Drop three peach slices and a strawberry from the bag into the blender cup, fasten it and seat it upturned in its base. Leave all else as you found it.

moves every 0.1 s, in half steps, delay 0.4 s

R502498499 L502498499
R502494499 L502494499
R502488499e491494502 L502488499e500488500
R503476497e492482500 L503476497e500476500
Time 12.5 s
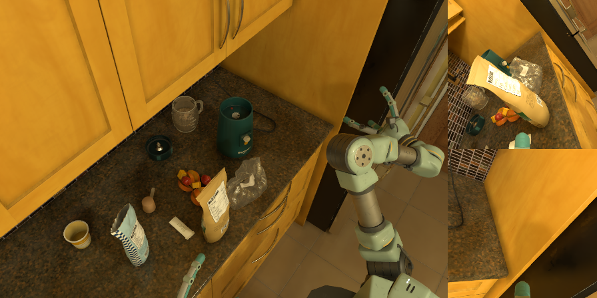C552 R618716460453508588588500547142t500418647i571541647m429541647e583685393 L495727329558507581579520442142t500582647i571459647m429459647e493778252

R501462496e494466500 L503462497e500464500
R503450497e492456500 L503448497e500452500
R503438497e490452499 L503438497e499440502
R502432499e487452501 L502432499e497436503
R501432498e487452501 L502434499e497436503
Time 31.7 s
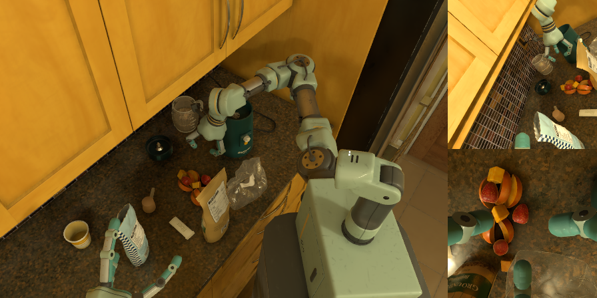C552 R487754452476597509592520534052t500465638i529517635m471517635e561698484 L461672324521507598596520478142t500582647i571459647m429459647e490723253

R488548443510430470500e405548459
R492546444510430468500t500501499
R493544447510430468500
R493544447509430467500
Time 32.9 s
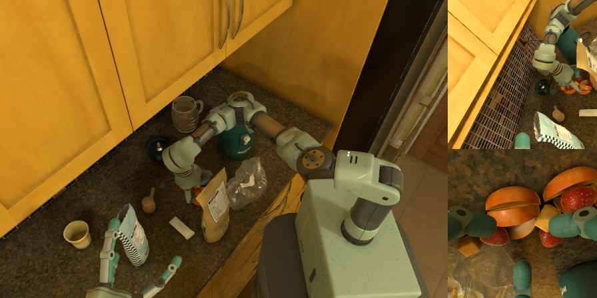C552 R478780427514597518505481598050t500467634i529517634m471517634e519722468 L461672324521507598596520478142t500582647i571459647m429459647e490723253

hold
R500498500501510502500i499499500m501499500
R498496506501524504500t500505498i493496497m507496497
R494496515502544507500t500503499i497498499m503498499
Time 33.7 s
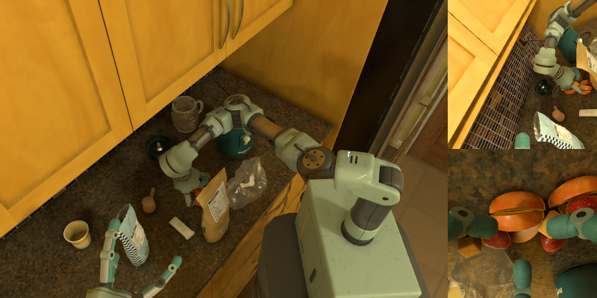C552 R478781426516597519505480598043t500470633i525515633m475515633e517723466 L461672323521507598596520478142t500582647i571459647m429459647e490723253

R493498521503582511500i507504504m493504504
R496500515503582511500
R499502510503582511500
R503504505505582512500
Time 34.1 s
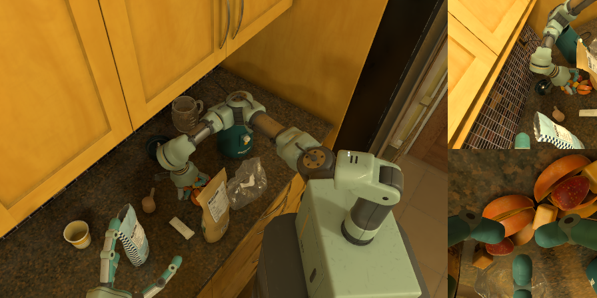C552 R476781430518597514542480588032t500473632i519511630m481511630e519721468 L461672324521507598596520478142t500582647i571459647m429459647e490723253

R508504500505582512500
R512506493505580512500
R515508489503580511500
R519510484503580511500
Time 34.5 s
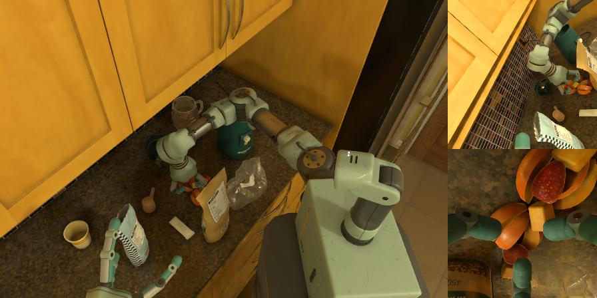C552 R475781433517598508578482560041t500472633i524514632m476514632e522719470 L461672324521507598596520478142t500582647i571459647m429459647e490723253

R519512482503582511500
R520512480503582511500
R520512480504580509500
R519512482502572509500
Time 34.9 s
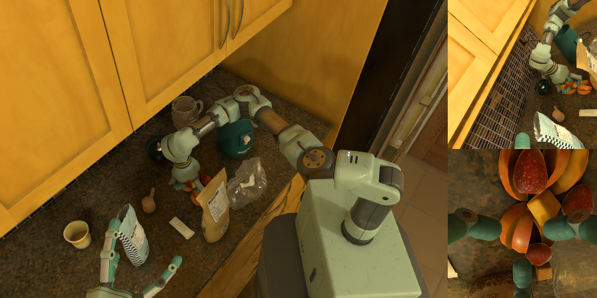C552 R476783432513599504597486520041t500472633i525514632m476514632e524718472 L461672324521507598596520478142t500582647i571459647m429459647e490723253

R516514486502558507500
R513518489500542506500
R508526492501524504500
R505530495501512502500
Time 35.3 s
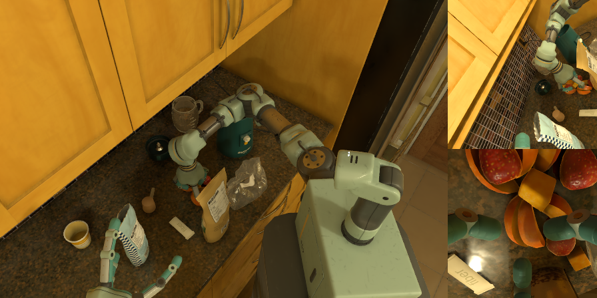C552 R479785430509600501598491481041t500472633i525514632m475514632e527718474 L461672324521507598596520478142t500582647i571459647m429459647e490723253

R503532497
R502526499
R502516499
R502506499500500500500
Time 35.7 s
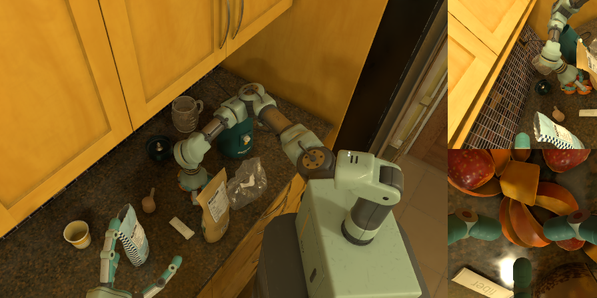C552 R480789428505600500589495454041t500472633i525514632m475514632e529719474 L461672324521507598596520478142t500582647i571459647m429459647e490723253

hold
hold
Rt500501500i497498500m503498500
Ri496498500m504498500
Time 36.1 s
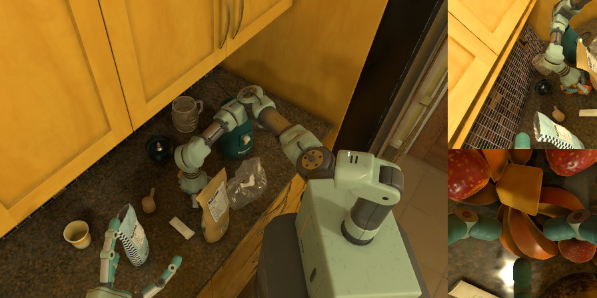C552 R480793428505600500588495453041t500472633i525514632m475514632e529721474 L461672324521507598596520478142t500582647i571459647m429459647e490723253

Ri496498500m500500499
Ri496498500m499501500
Ri500499500m501500500
Rt500502499i498499499m504498499
Rt500504498i496498497m506496497
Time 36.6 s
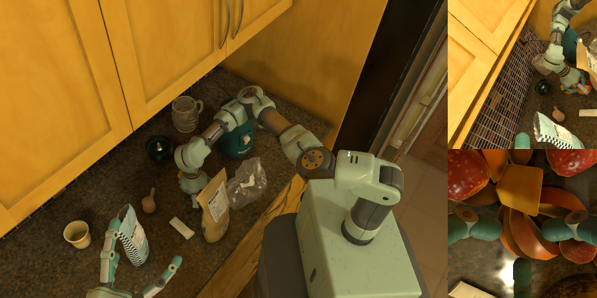C552 R480793428506600500588495453038t500472633i522513632m477514633e529721474 L461672324521507598596520478142t500582647i571459647m429459647e490723253

Rm505497498
Rm505497498
Rt500502500i498498500
hold
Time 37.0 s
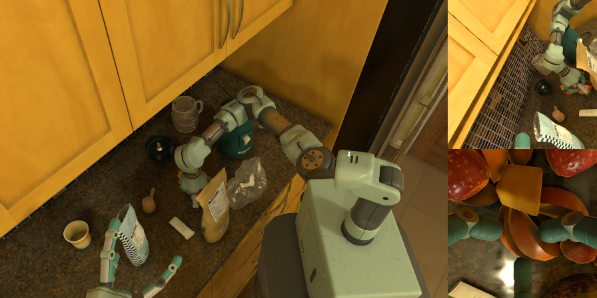C552 R480793428506600500588495453036t500473633i521512633m477514633e529721474 L461672324521507598596520478142t500582647i571459647m429459647e490723253

hold
hold
hold
hold
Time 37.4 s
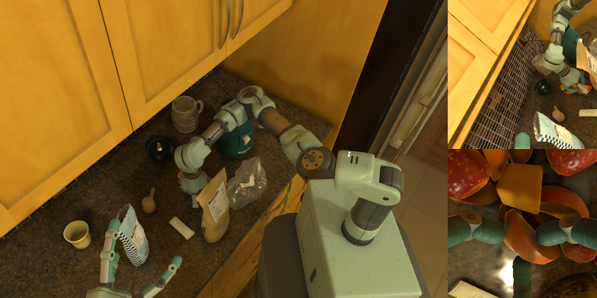C552 R480793428505600500588495453030t500476631i518511630m479512632e529721474 L461672323521507598596520478142t500582647i571459647m429459647e490723253

R502482499
R502462501
R500444508501500502500t500503500i496498499m504498499
R495436517502500507500t500503499i495498498m504498499
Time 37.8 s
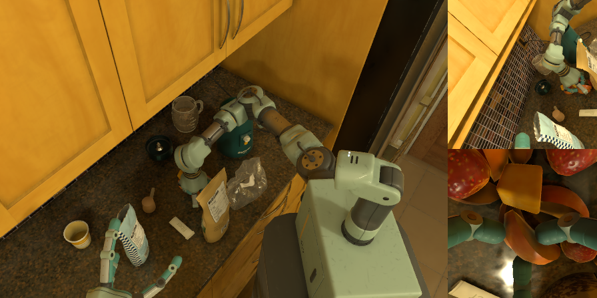C552 R480793428505600500588495453030t500476631i518510631m479512631e529721474 L461672323521507598596520478142t500582647i571459647m429459647e490723253

R485434544507502514500t500504499i494497498m505497499
R475434572510502523500t500504499m505497498
R466432599515502531500i494497497m505498498
R464432615518500536500m505499498
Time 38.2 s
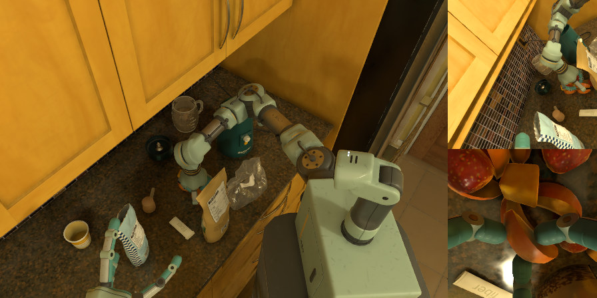C552 R480788429505600500588496453026t500477632i517509631m482510631e529719474 L461672324521507598596520478142t500582647i571459647m429459647e490723253

R468434624521500539500t500503498i494496496
R473438629523500539500m505500498
R482442632527498538500
R488448635531498539500
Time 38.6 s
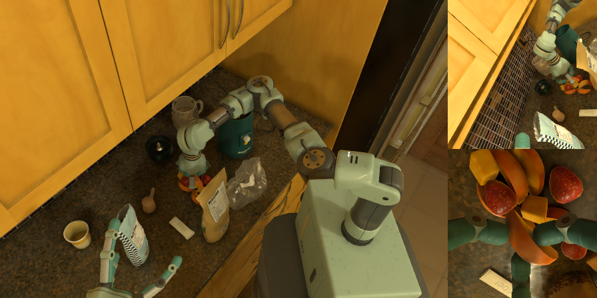C552 R476778440493600506588509453023t500479632i517509632m483508631e535713478 L461672324521507598596520478142t500582647i571459647m429459647e490723253

R492452636533498540500
R493454637531498539500
R493454639527502538500
R491454638523506537500
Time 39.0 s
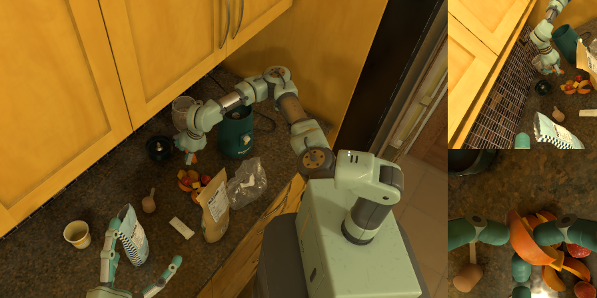C552 R471769461473594519583533456023t500479631i517509632m484508631e548707482 L461672324521507598596520478142t500582647i571459647m429459647e490723253

R489456640518512536500
R487458637514516535500
R488462633508520531500 L503498497
R487468623505520528500i494495496m505501498
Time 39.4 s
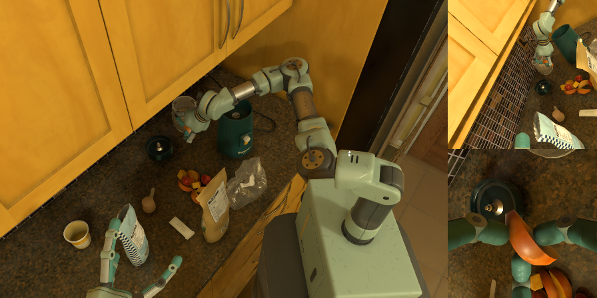C552 R469762484454582533574556463023t500479631i517509632m484508631e561700484 L461672324521507598596520478142t500582647i571459647m429459647e490723253

R488488596503516521500
R487510567502510515500
R488532540502506509500
R488540522
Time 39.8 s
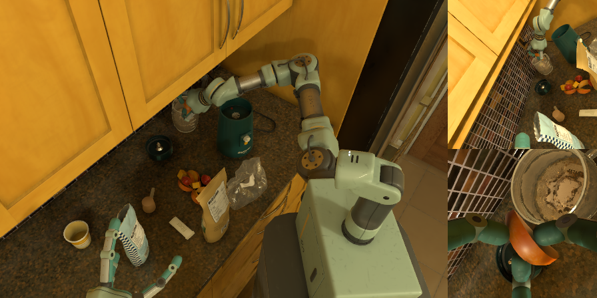C552 R467755506444570544559571462023t500479631i517509632m484508631e568696484 L461672324521507598596520478142t500582647i571459647m429459647e490723253

R491532510
hold
R501504498
hold
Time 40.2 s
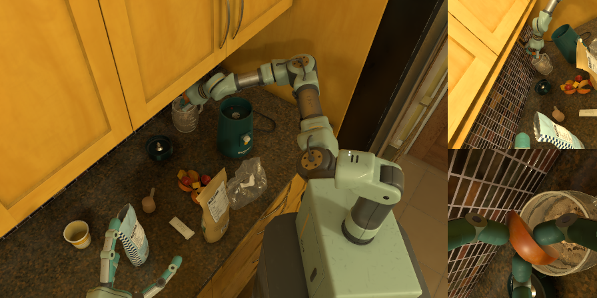C552 R464757518441565548551576459023t500479631i517509632m484509631e567697484 L461672324521507598596520478142t500582647i571459647m429459647e490723253

hold
hold
Rt500502499i495496497m504501499
Rt500501500i498499499m501500500
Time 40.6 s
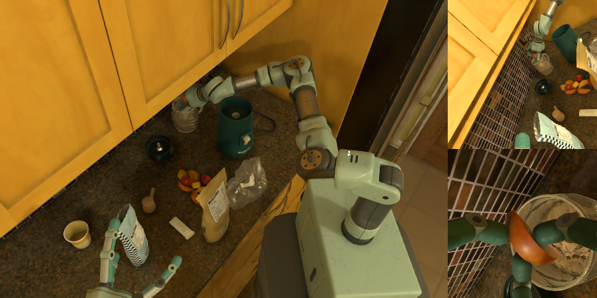C552 R463761519441565548551576459023t500479631i517509632m484509631e565699484 L461672324521507598596520478142t500582647i571459647m429459647e490723253

Rt500499500i501500500m499500500
Rt500498500i502501500m498501500
Rt500496500i503502500m497502500
Rt500495500i503502500m496503500
Rt500492501i507505500m492505501
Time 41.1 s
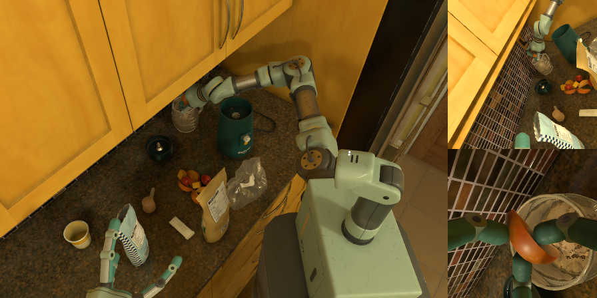C552 R463761519441565548551576459024t500479632i518509632m484509631e565699484 L461672323521507598596520478142t500582647i571459647m429459647e490723252

hold
Rm495503501
Rm497502501
Ri501501501
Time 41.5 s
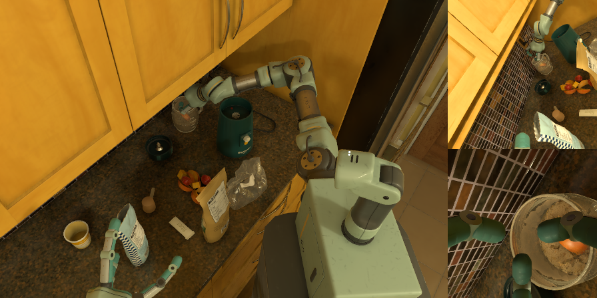C552 R463761519441565548551576459033t500474632i521511632m480511631e565699484 L461672323521507598596520478142t500582647i571459647m429459647e490723253

R502494499
hold
hold
R505490497
